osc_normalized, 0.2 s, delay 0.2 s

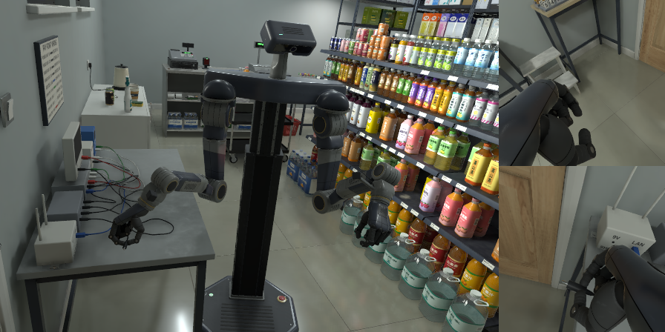R 427 -450 73, 35 6 -94, 9 -100 -3, 0, tips 19 35 106, 19 56 108, 6 45 63, -10 43 56, -22 42 50. L 441 269 155, 1 -34 -94, -100 0 0, 10, tips 18 -29 106, 18 -65 108, 6 -44 74, -10 -40 66, -21 -39 60. Base. Camera 1372 -163 752, -93 7 -37, 3 99 10

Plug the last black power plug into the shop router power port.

[-0.045, -0.060, -0.006, 0.007, 0.000, -0.216, 1.00, 0.000, 0.000, 0.000, 0.000, 0.000, 0.000, 0.000, 0.000, 0.000, 0.000, 0.000, 0.000, 0.000, 0.000, 0.000, 0.000, 0.000, 0.000, 0.000, 0.000, 0.000, 0.78, 0.000, 0.000, 0.000, 0.000, 0.000, 0.000, 0.000, 0.000, 0.000, 0.000, 0.000, 0.000, 0.000, 0.000, 0.000, 0.000, 0.000, 0.000]
